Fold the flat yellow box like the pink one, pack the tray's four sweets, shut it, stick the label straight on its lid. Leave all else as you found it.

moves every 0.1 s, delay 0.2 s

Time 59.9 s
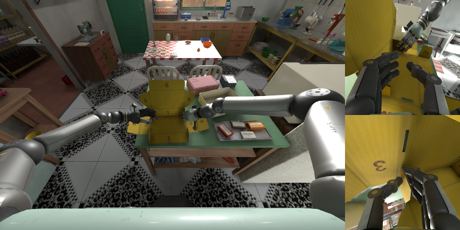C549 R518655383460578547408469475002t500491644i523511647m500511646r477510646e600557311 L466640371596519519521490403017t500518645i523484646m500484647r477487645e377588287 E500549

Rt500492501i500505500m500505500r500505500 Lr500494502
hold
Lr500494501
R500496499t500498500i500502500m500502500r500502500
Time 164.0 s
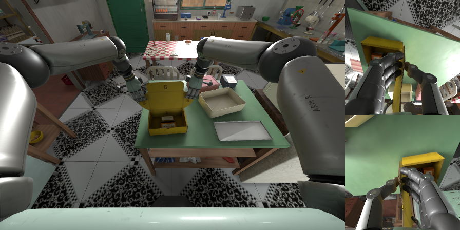C549 R522616393479598504491502400000t500488644i523503646m500505645r477505647e566529319 L449617387521598506474500597000t500509645i523494646m500494647r477493647e405530314 E500549

R498499492499519500500m500497499r500491496 L503499493500481500500
R498499492499519501500 L503499493500481500500i500504498m500507497
R497499493500519501500 L504499493499481500500
R497499493500519500500 L505498494499481499500
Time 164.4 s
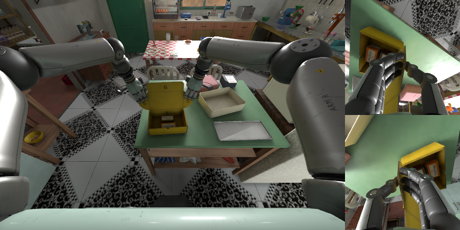C549 R521616391480598509464501407000t500488645i523502646m500505645r477506647e572530318 L450617385518598511448500586000t500510645i523495646m500494647r477492647e400531312 E500549

R497499493500518500500 L505498494499481500500
R496499493500519500500 L505499494500481500500
R496499493500519501500 L506499494500481500500
R496499493500519501500 L506499495500481500500
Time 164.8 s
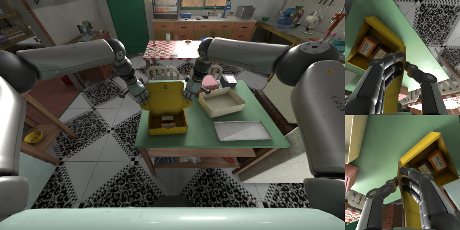C549 R520616389483598515439501421000t500488645i523502646m500505645r477506647e575531318 L451617383515598515426501568000t500510645i523495646m500494647r477492647e399533312 E500549

R496500494500519500500 L506499495500481500500
R496500494501518500500 L506499494501481500500
R495500493502518501500e499501501 L506499494502481500500e504500502
R495500493502519501500 L507499494502482499500e504500502
